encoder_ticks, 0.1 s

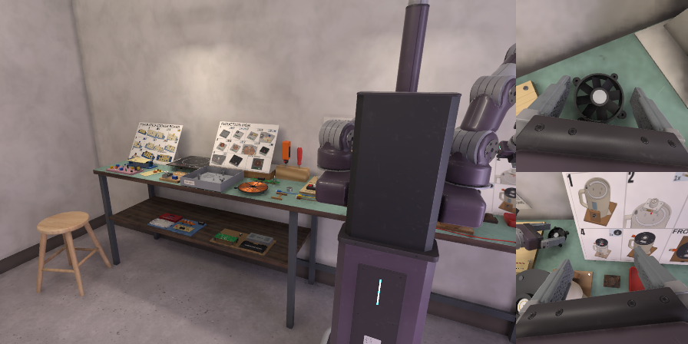R joints 39 22 20 110 97 34 41, 491 -376 250, 70 15 -70, 20 -98 0, 94. L joints -24 88 -4 53 -78 -10 -111, 668 -128 37, 56 -44 -71, -61 -79 0, 94. Torso joints 714. Base. Camera -968 2 575, 86 41 -29, 43 -90 -1
2487,2298,2272,3300,3151,2431,2519,94,1771,3053,2006,2650,1156,1936,782,94,714,0,0,2048

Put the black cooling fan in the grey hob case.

2488,2298,2272,3300,3151,2431,2518,94,1772,3093,1988,2622,1130,1936,807,94,714,0,0,2048
